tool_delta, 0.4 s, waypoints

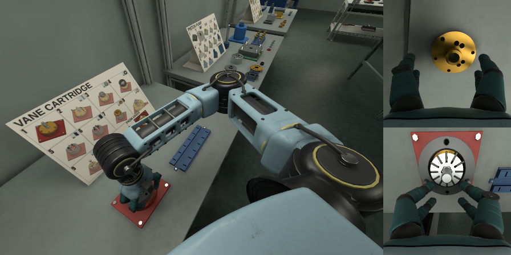R -143 476 147, 0 100 0, 51 0 86, 41, tips 18 -29 131, 19 29 131, -19 30 131, -19 -30 131. L -580 525 -182, 0 100 0, 18 0 98, 112, tips 18 66 131, 19 -66 132, -19 -66 132, -19 66 131. Base. Camera 572, 0 76 65, 100 0 0

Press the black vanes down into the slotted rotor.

R511499463500500500515t500493501i500506501m500500500r500500500 L500500500t500500500i500499500r500500500 B500500500
